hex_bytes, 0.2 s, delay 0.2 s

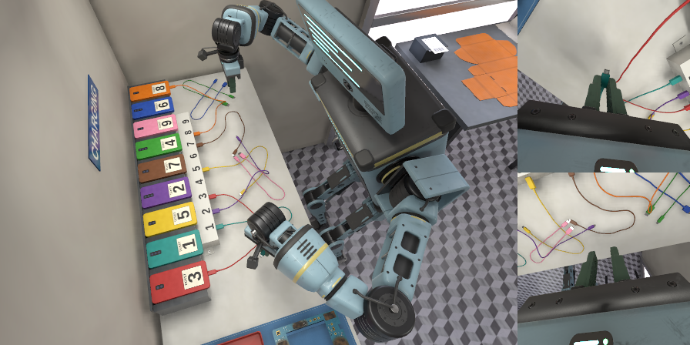R -97 760 834, -1 100 -1, -28 1 96, 23. L 18 883 281, 0 100 -1, -80 1 60, 11. Base. Camera 1857, 0 85 53, 100 0 0

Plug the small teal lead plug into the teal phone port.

800800800800800800C9E8DDA277C080A81BADEFFF800800800
